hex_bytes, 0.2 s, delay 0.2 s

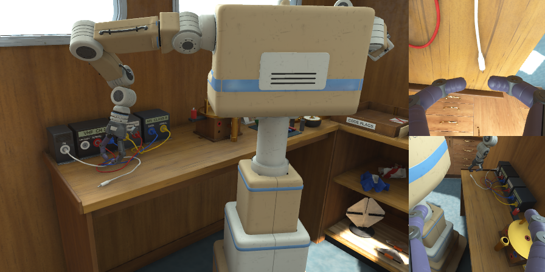R 312 111 1329, -82 44 -36, -44 -11 89, 126, tips 0 -74 146, 0 74 147. L -327 488 1032, -22 94 -27, 77 0 -64, 25, tips 0 21 130, 0 -20 131. Base. Camera 562, 1 35 94, 100 -2 0

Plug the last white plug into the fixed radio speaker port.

8018038038008008000008008008008008008008068058CC7F27FF7E0CD1800800800800800800800800800
